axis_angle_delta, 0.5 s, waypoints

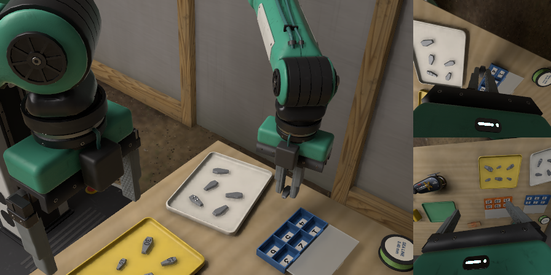R 643 -330 239, 0 0 -100, 0 100 0, 110. L 717 19 59, 0 0 -100, 99 11 0, 15. Camera 923 -524 588, -46 66 -60, 82 57 0

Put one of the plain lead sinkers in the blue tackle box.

right position: 0.0 0.0 0.0; rotation: -0.42 -0.91 -0.08 0.1
left position: 6.3 -1.6 -0.9; rotation: 0.03 -0.05 -1.00 14.3; gripper: 1.1
